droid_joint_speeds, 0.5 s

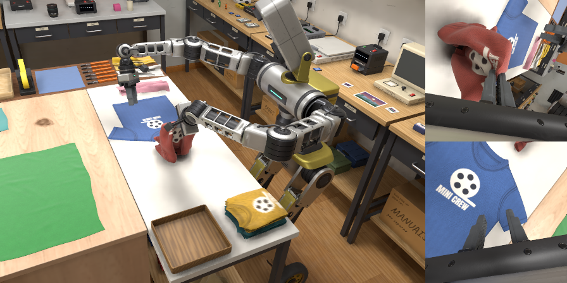R joints 103 45 -107 43 -56 92 33, 556 -379 982, 1 38 -93, 58 75 31, 35. L joints 99 22 -96 88 -56 46 54, 465 -95 1018, -1 -74 -67, -1 -67 74, 4. Torso joints 368. Base. Camera 905 961 1767, -39 -71 -58, -89 45 5

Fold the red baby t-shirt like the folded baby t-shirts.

[0.00, 0.00, 0.00, 0.00, 0.00, 0.00, 0.00, 0.68, -0.17, 0.23, -0.05, 0.13, -0.05, -0.05, -0.18, 1.00, 0.000, 0.000, 0.000, 0.000]
